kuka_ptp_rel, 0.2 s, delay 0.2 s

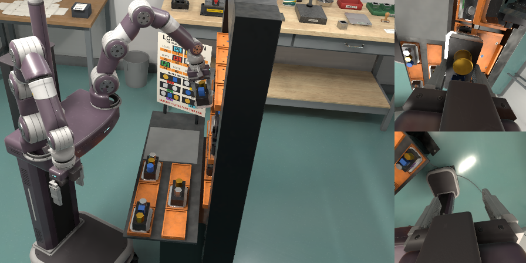R joints 26 -12 28 127 1 37 -26, 275 -289 360, 0 1 -100, -1 -100 -1, 94. L joints 46 18 10 105 9 34 61, 373 485 380, 23 11 -97, 88 40 25, 56. Torso joints 733. Base. Camera 1048 -1012 1399, -33 72 -60, 88 46 7

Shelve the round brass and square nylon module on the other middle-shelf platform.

R: PTP_REL {A1 0.15, A2 -0.06, A3 0.00, A4 0.06, A5 0.05, A6 -0.02, A7 -0.19}
L: PTP_REL {A1 -0.58, A2 1.48, A3 0.17, A4 -1.99, A5 2.50, A6 -2.13, A7 -1.74}
L: GRIP(45.7)
